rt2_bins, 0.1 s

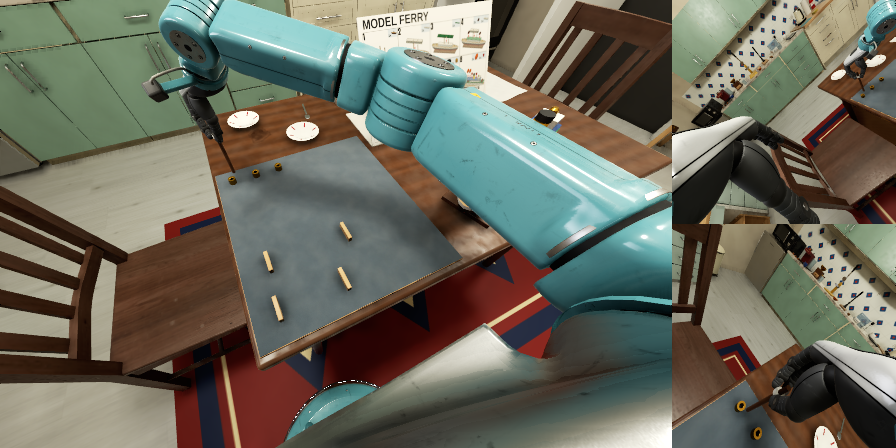R 709 5 147, 0 0 -100, 96 28 0, 8, tips 15 35 124, 24 57 125, 6 59 124. L 417 380 400, 0 0 -100, -100 0 0, 96, tips 15 12 123, 21 -106 124, 4 -106 125. Base. Head -26 54. Camera 202 -31 440, 52 -25 -81, -43 -90 0

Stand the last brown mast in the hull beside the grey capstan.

0 126 109 131 128 128 120 255 128 128 128 128 128 128 128 128 128 128 128 128 128 128 128 0 128 128 128 128 128 128 128 128 128 128 128 128 128 128
